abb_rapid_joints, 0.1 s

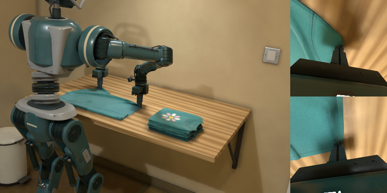R joints 80 40 -112 92 -100 62 -33, 460 -213 816, 1 -1 -100, 100 -1 1, 4. L joints 76 19 -104 62 -94 68 -45, 553 136 823, 1 1 -100, 100 0 1, 2. Torso joints 443. Base. Camera -1127 -1087 1544, 83 44 -35, 49 -87 7
T_ROB_R: MoveAbsJ [80.2,40.5,-112.4,92.1,-100.4,61.9,-33.3], vmax, fine, tool0;
T_ROB_R: g_MoveTo 3.8;
T_ROB_L: MoveAbsJ [76.4,19.5,-103.6,61.9,-94.2,68.2,-45.1], vmax, fine, tool0;
T_ROB_L: g_MoveTo 2.4;
Set_torso [443.2];
Set_base [0.0,0.0,0.0];

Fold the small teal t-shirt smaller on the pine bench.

T_ROB_R: MoveAbsJ [80.8,41.0,-112.4,93.4,-101.0,62.2,-32.4], vmax, fine, tool0;
T_ROB_R: g_MoveTo 5.0;
T_ROB_L: MoveAbsJ [78.0,21.2,-103.4,65.7,-94.4,69.1,-42.7], vmax, fine, tool0;
T_ROB_L: g_MoveTo 4.7;
Set_base [-0.1,-0.1,0.0];
